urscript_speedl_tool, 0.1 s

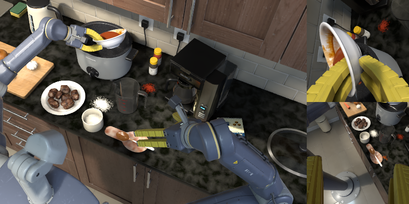R 50 842 536, -53 66 53, 80 18 57, 110. L -187 1109 1148, 77 58 26, -23 63 -74, 4. Camera 1365, 4 80 60, 100 -5 0

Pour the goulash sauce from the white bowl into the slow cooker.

speedl(in_tool([0.000, 0.000, 0.000, 0.00, 0.00, 0.00]), a=5) # right
rq_move(0) # right
speedl(in_tool([-0.004, -0.011, -0.002, 0.00, 0.23, -0.25]), a=5) # left
rq_move(254) # left
